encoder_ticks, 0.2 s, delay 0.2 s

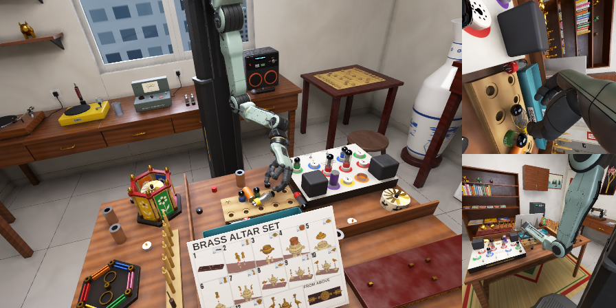R joints 7 1 97 -37 -57 -4, 580 -180 108, -3 -65 -76, 99 -11 6, 51, tips 19 21 148, 31 91 150, 8 91 150, -13 48 80. Torso joints 718. Base. Camera 1174 -711 818, -71 42 -56, 56 82 -10
2122,2056,3157,1622,1400,2006,51,19,21,148,31,91,150,8,91,150,-13,48,80,718,0,0,2048

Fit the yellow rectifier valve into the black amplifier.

2129,2055,3119,1562,1437,2076,50,20,21,148,31,92,150,8,91,150,-13,48,80,718,0,0,2048
